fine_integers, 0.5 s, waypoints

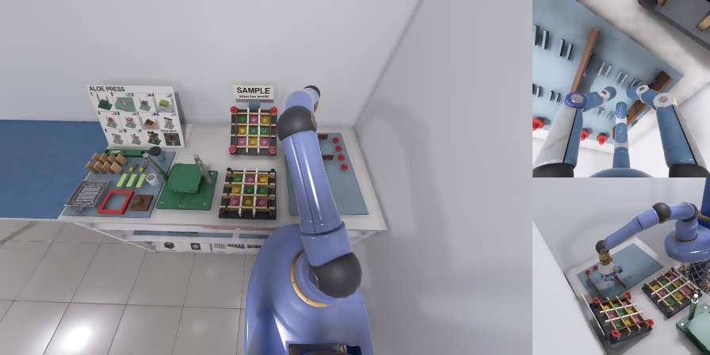R 665 -2 86, 8 -1 -100, 100 4 8, 18, tips 0 -17 146, 15 9 147, -15 9 147. Base. Head 1 57. Camera 10 153 734, 54 1 -84, 2 -100 0
66461,-206,8577,21254,22179,786,1827,0,-1704,14648,1487,875,14684,-1469,878,14704,0,0,0,244,9943

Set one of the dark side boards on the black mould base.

74082,-5046,7741,21120,22216,1037,1845,0,-1672,14718,1496,880,14699,-1416,926,14704,11,-14,0,237,9940
